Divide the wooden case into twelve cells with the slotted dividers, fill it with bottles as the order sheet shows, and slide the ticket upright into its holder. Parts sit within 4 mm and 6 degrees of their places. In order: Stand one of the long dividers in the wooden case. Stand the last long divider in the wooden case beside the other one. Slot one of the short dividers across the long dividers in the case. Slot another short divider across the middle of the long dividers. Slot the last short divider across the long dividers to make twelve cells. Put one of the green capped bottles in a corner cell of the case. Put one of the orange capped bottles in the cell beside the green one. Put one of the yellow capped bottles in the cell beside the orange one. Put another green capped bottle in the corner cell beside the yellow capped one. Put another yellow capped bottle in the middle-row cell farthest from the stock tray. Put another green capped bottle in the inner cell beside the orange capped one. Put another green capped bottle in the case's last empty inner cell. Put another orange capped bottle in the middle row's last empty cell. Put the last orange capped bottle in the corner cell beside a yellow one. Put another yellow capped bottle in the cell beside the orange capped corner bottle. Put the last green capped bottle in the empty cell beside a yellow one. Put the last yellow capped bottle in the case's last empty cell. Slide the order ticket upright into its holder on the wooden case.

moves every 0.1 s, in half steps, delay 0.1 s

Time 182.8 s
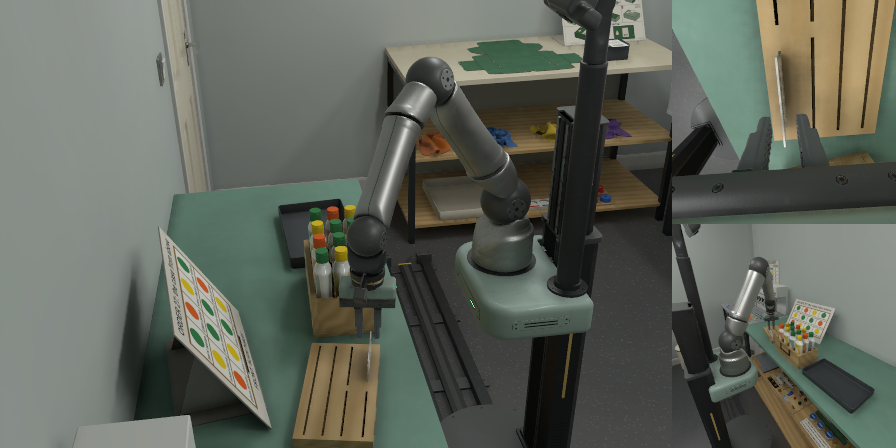C528 R511736561500600500400500510024e547621623

R496528485
R500528493
R501518498
R500506500
hold
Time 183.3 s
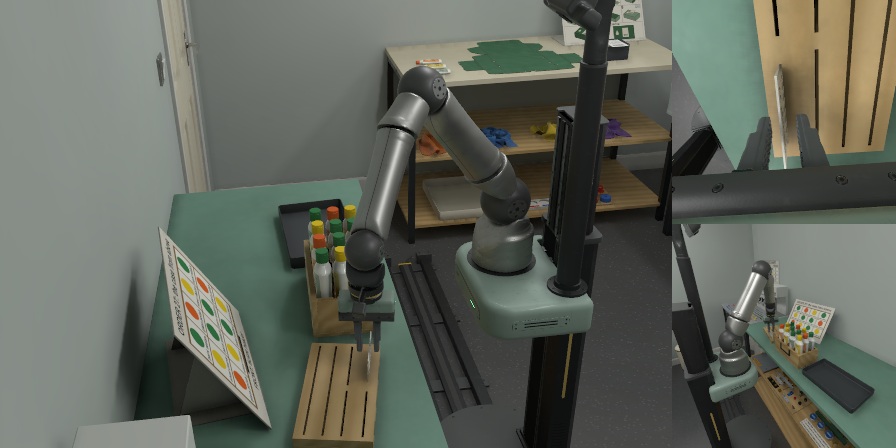C528 R510742558501600500400501510024e543625620

R500500500500500500476
hold
hold
hold
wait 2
R500478500
